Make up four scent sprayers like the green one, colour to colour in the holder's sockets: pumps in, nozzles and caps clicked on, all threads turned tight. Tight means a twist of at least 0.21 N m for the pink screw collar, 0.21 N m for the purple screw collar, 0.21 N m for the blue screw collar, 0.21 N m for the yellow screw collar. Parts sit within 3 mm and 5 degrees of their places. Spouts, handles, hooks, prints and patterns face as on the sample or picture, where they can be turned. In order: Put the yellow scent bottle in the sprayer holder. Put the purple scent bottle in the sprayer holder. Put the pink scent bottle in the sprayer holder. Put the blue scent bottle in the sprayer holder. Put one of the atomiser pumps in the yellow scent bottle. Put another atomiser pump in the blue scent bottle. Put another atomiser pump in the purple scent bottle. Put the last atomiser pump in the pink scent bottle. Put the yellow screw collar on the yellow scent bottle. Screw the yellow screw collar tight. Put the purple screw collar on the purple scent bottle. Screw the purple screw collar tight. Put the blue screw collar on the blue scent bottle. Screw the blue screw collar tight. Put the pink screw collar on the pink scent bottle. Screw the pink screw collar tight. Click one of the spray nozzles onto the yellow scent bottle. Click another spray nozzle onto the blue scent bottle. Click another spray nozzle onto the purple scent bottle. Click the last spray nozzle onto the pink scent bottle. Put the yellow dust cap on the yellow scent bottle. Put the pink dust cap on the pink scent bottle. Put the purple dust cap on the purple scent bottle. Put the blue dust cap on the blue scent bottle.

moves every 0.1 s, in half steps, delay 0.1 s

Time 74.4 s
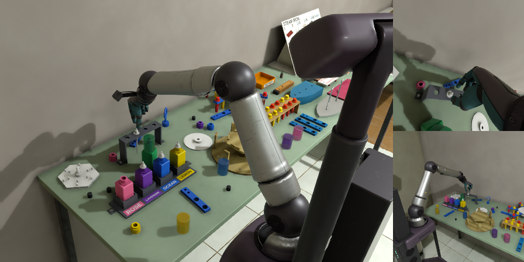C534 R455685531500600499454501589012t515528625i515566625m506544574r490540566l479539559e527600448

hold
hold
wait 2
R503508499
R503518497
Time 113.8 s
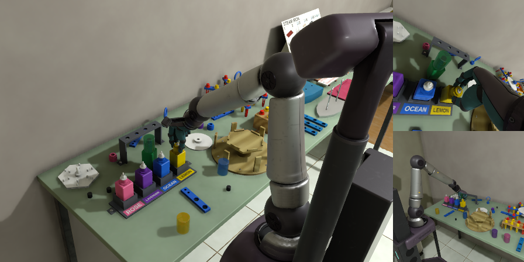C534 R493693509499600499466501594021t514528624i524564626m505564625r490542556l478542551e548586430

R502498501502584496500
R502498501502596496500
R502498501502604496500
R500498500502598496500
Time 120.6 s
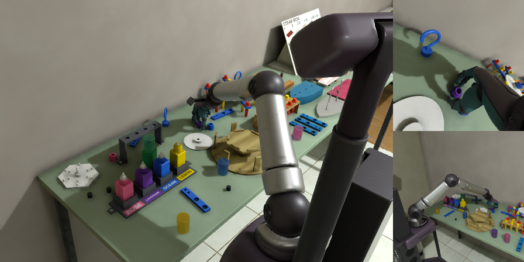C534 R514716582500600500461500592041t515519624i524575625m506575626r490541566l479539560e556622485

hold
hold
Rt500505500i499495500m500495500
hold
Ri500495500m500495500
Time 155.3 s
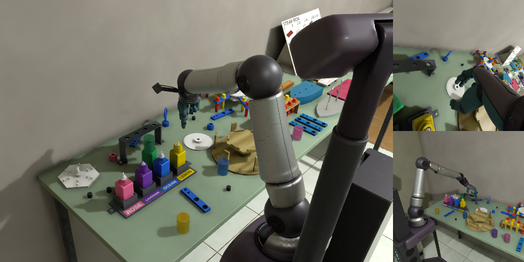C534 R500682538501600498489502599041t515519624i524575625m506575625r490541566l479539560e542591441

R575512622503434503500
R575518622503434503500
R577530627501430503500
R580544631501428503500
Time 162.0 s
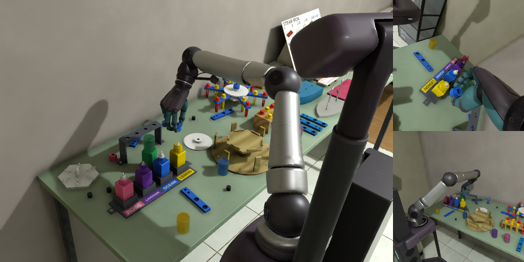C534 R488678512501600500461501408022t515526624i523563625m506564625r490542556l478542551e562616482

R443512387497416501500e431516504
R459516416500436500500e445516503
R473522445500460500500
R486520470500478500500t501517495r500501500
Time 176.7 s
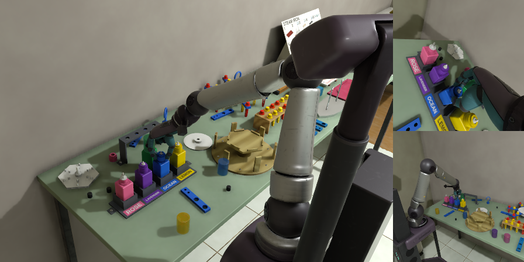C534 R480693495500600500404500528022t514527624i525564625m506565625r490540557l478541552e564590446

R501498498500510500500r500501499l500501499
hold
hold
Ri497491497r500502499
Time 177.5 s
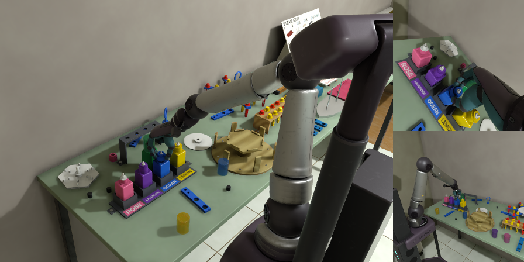C534 R480692495500600500406500534024t514526624i525565626m506565625r490541556l478542551e564589445

R503500499500492500500t501494500i499509500m500507500r500499502l500499501
R502498501500484500500t501495500i499507500m500507500r500499503l501497503
R502498501500462500500t501498500m500504500r500499507l500499504
R503498499499436502500m500501500l500499503
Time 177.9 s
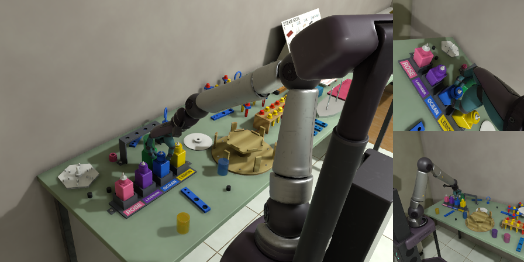C534 R479692495500600500404500529037t514520624i524573626m506573625r490540559l478540553e565590448

R503500499499410502500l500500502
R503498499499392502500r500500502l500500503
R502498501499382502500r500500502
R502498501499380502500
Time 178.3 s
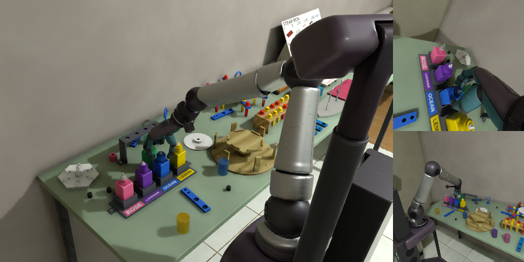C534 R479693495500600500402500480037t515521624i524573625m506573625r490540564l478540556e571600465

R503498499499378502500r500501502l501499503
R503500499500378500500l501499502
R504500500500378500500
R503500499500378500500
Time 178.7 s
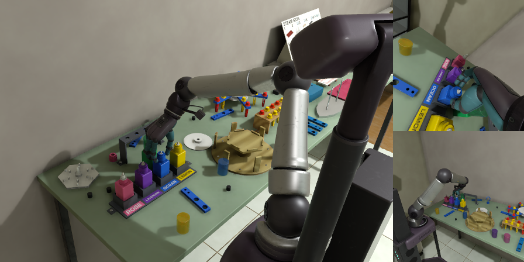C534 R480692495500600500437500422037t515521624i524573625m506573625r490540566l479539559e566614480

R503500499498388499500
R501498498499404497500
R501498498499432497500
R502498496501460498500
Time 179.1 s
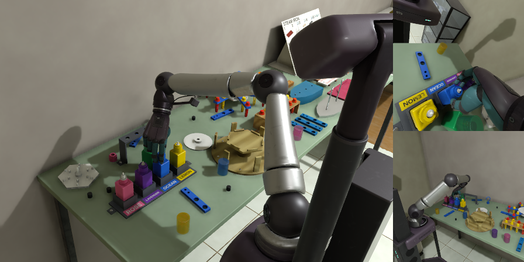C534 R480693495500600500497500400037t515521624i524573625m506573625r490540566l479539559e554622485

hold
hold
hold
hold
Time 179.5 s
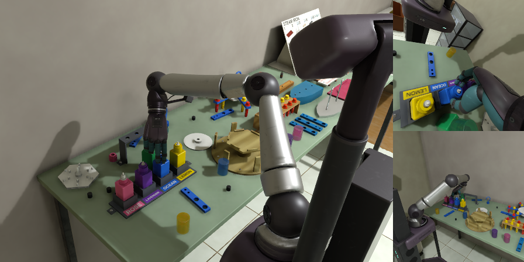C534 R480693495500600500504500400037t515521624i524573625m506573625r490540566l479539559e552623486

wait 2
R501498498500502500500t500504500i500494500m500495500
R501498498500504500500
Rt500504500m500495500
Rt500504500i499494500m500495500
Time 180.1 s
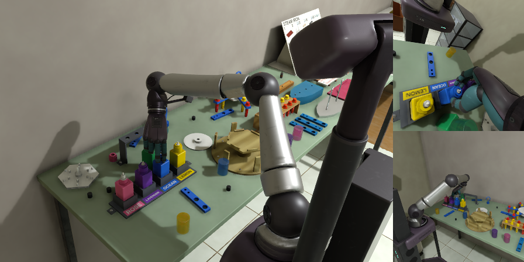C534 R480692495500600500503500400029t515524624i524568626m506568625r490540566l479539559e552623486

Ri499494500m500495500
R501500498500502500500t500500501i500494500m500495500
R501500498500512500500t500501500i500498500m500499500
R503500499500526500500t501509498i499497499m500498499r500500499l500500499
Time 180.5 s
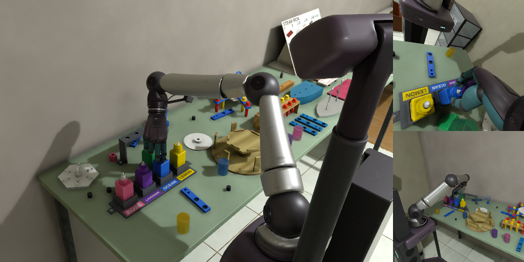C534 R480692495500600500499500400025t515524625i524564626m506564626r490540566l479539559e553623485

R502500501500552500500t502516496i499495498m500496498r500500497l500500497
R503500499500578500500t502519495i499492497m500493497l501500497
R501500498502600501500t502517495i499491497r500500497
R501500498502614501500t502518495i498490497m499492497r500500497l501501498
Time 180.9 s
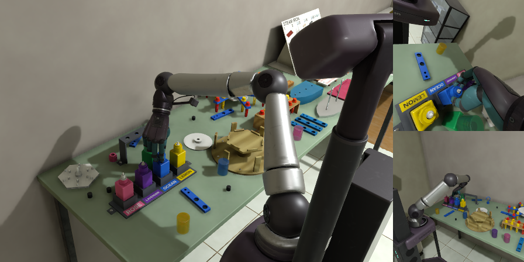C534 R480693495501600500458501409022t514527624i524564625m507564625r491540563l479539556e561618483

R501500498499620502500l500500498
R503500499499622502500r500500497l500500498
R503500499499622502500t503517495m500492497r499500497l500500498
R502500501502622501500
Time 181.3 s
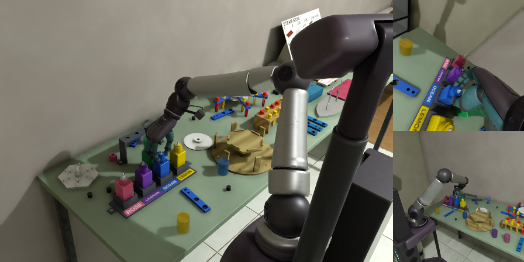C534 R480693495500600500414500448022t514527624i524564625m506564625r490540560l479539554e570605471

R502500501502622501500r500501497l500501498
R503500499502620501500
R503500499502606501500
R503500499502584501500r499501499l500501499
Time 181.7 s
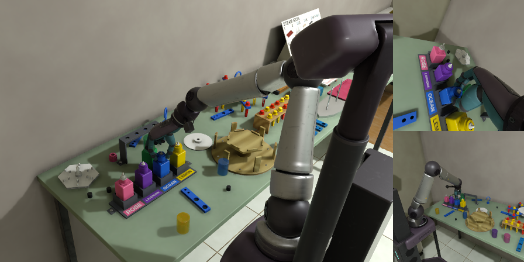C534 R480693495501600500401501512022t514527624i524564625m506564625r490541557l479540552e568593453

R501498498502554501500
hold
Rr500501499l500501499
R503498499500502500500
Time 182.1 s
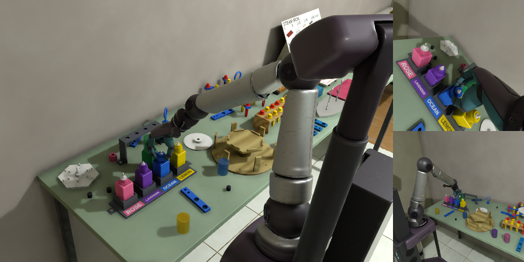C534 R480693495500600500406500535022t514527624i524564625m506564625r490542557l478542551e563589445

hold
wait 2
R501498498500498500500t502509498i499495499m500496499
R501498498500496500500t499500500i500499500m500499500
Rt500498500i500502500m500502500
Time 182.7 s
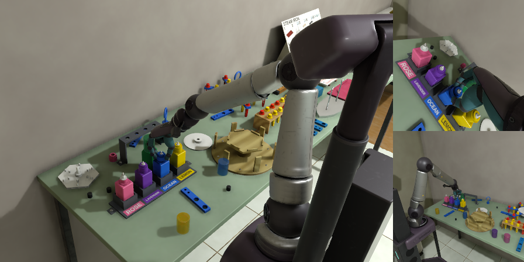C534 R480693495500600500406500534024t514526624i524565626m506565625r490542556l478542551e564589445

R503500499500496500500t500496500i500504500m500504500
R503500499500488500500t500494500i500509500m500508500r500499502l500499501
R503498499500474500500t501495500m500508500r500497503l501497503
R501498498500448500500t501498500i500505500m500505500r500498506l500498504
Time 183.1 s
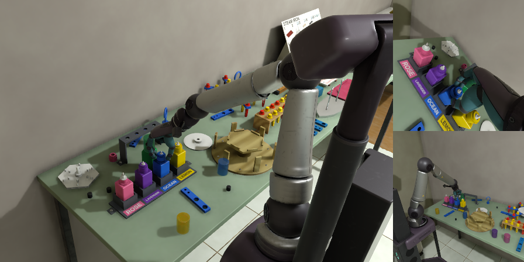C534 R480693495500600500404500528037t514520624i524572626m506572625r490541558l478541552e565590447

R503500499500422500500i500501500m500501500r500499504l501498506
R502498501499400502500t500501500r500500503
R502498501499388502500r500500502l501500504
R502498501499382502500r500500502
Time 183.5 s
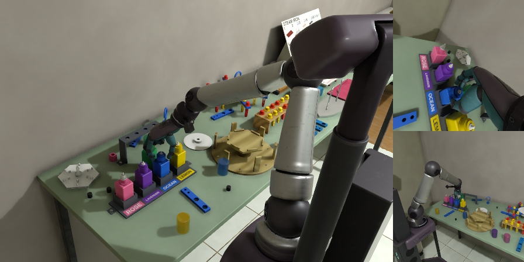C534 R480693495501600500402501480038t515520624i524573626m506573625r490540562l479539558e571599463

R503498499499378502500r500500502l500500502
R503498499499378502500r500500502
R504500500498378499500r500500502
R503500499498378499500r500500502
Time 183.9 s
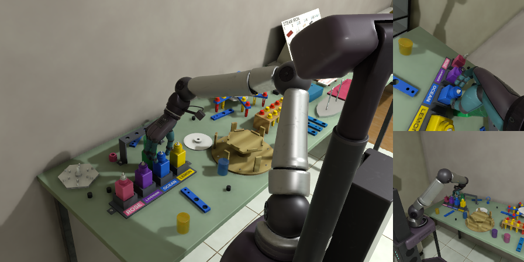C534 R480693495500600500444500417037t515521624i524573626m506573625r490540565l478539560e567612478

R503500499498382499500
R501500498500396500500
R501498498501416498500
R501498498501446498500
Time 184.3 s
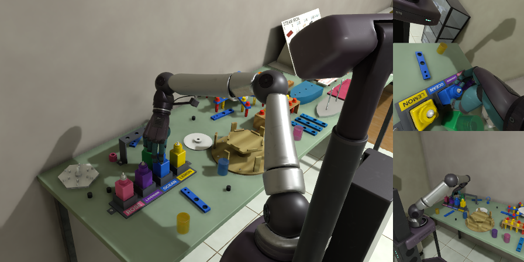C534 R480693495499600500492500400037t515521624i524573626m506573625r490540566l478539560e556622485

hold
hold
hold
hold
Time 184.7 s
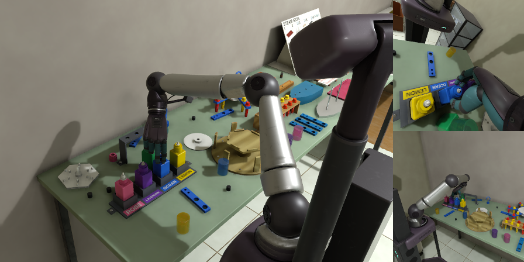C534 R480693495500600500504500400037t515521624i524573626m506573625r490540566l478539560e552623486

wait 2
R503498497500502500500t500505500i500494500m500495500
R503498497500504500500
Ri500493499m500495500
R502500496t500504500i500493499m500495500
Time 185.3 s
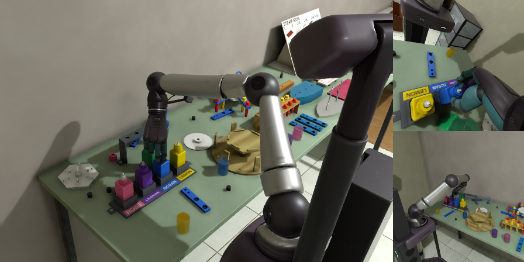C534 R480693495500600500503500400028t515525624i524567626m506568625r490540566l478539560e553623486

Ri500494500m500495500
R501500498500502500500t500499500i499500500m500495500
R503500499500510500500t501504499i499499499m500499499
R503500499500524500500t501511497i499496498m500497498r500501498l501500498
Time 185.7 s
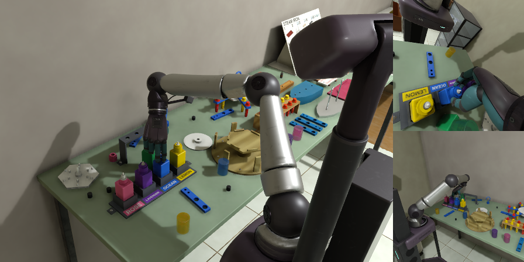C534 R480693495500600500500500400026t515524624i523565625m506565625r490540566l478539560e553623486

R503500499500552500500t502517496i499493498m500495497r500500497
R501500498502578501500t501513497i500495499m500496498l501500497
R501498498502600501500i499495499m500495498r500500497l501500497e575450471
R501498498500614500500t502513497i499494499m500494498r500500497
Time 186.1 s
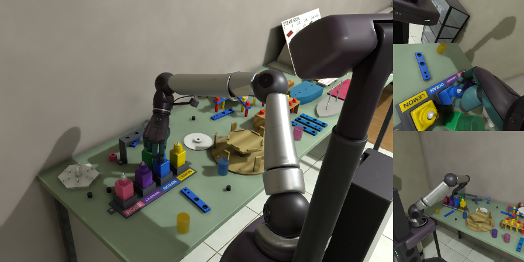C534 R480693495501600500465501406024t514526624i524564625m506566625r490540563l479539557e561618483

R501498498499620502500t503515496i499493498m500493497r500500497l500500498
R501500498499622502500t503516496m499492498r500500497l500500498
R503500499500622500500t504517496i499492498l500500498
R503500499500622500500r500501497l500501498
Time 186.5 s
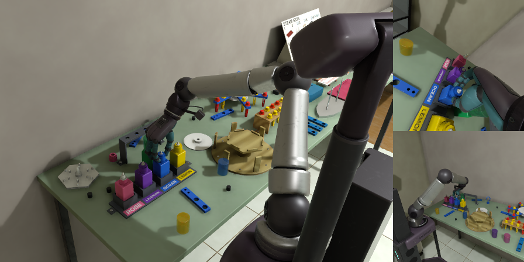C534 R480693495501600500415500448023t514527624i524564625m506565625r490540560l479539554e571606472

R503500499502624501500m500492497l500501498
R503500499502620501500
R503500499502606501500
R503500499502584501500r499501499l500501499
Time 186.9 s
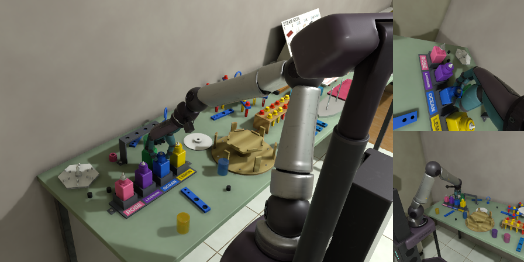C534 R480693495501600499402501518022t514527624i524564625m506565625r490541558l479540552e569593454

R503500499502554501500
R503500499502528501500
Rr500501499l500501499
hold
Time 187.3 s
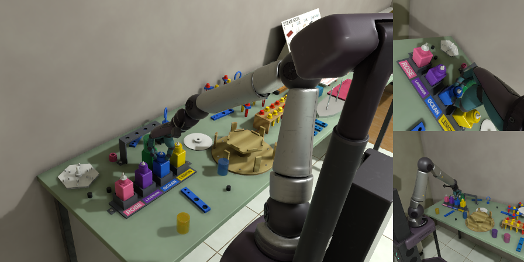C534 R480693495500600500406500535023t514527624i524564625m506565625r490542557l478541551e564589446

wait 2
R501498498500498500500t502508498i499496499m500496499
R501498498500496500500t501500500i500499500m500499500
Rt500498500i500502500m500502500
R503500499500496500500t500496500i500504500m500504500
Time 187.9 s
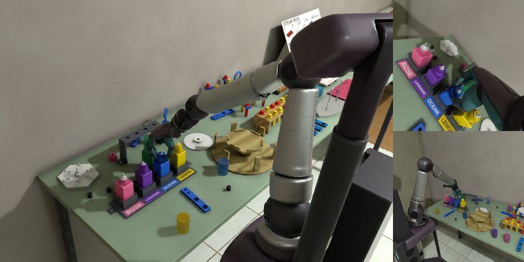C534 R480693495500600500406500534025t514525624i524565626m506566625r490542556l478542551e564589446

R503500499500488500500t500495500i500509500m500507500r500499502l500499501
R503498499500474500500t501495500m500507500r500497503l501497503
R501498498500448500500t501498500i500505500m500504500r500499506l500499504
R503498499500422500500r500499504l500499503
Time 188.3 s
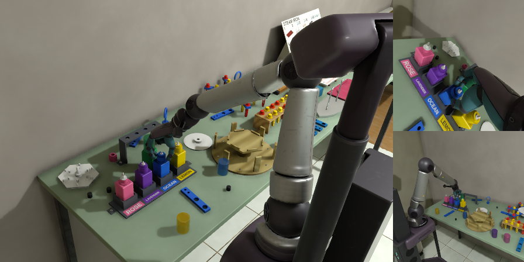C534 R480693495500600500403500525037t514520624i524573626m506573625r490540558l478540553e567591451

R503498499499400502500r500500503l501500506
R502498501499388502500r500500502
R502498501499382502500r500500502l501499504
R503498499499378502500r500500502
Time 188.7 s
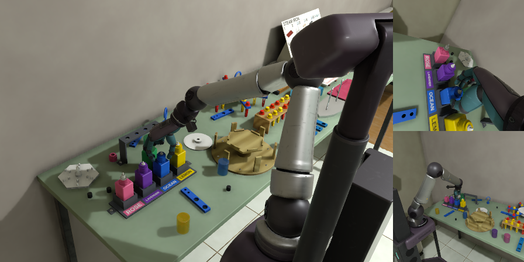C534 R480693495500600500407500464038t515520624i524573625m506573625r490540563l479539559e572603468

R503498499500378500500r500500502
R503500499500378500500r500500502
R503500499498378499500
R503500499498382499500
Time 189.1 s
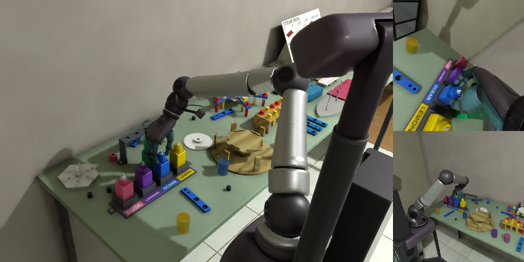C534 R480693495500600501444500417038t515520624i524573625m506573625r490540565l479539560e565616482

R503500499499396497500
R502498496501416498500
R502498496501446498500
hold
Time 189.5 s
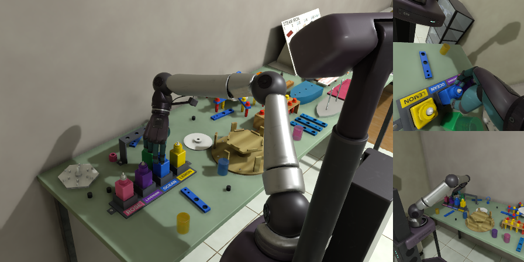C534 R480693495500600500500500400038t515520624i524573625m506573625r490540565l479539560e554623486

hold
hold
hold
hold
hold
